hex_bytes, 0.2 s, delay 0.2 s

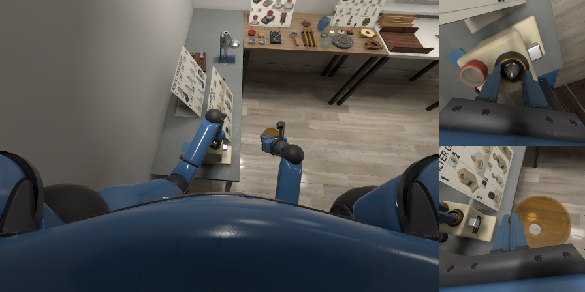R 212 679 358, -19 71 68, 96 0 26, 4. L -21 782 389, 0 100 0, 77 0 -64, 38. Base. Camera 988, 0 91 42, 100 0 0

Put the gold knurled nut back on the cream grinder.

800800800800800800F506BE7577F380280777AB5D800800800
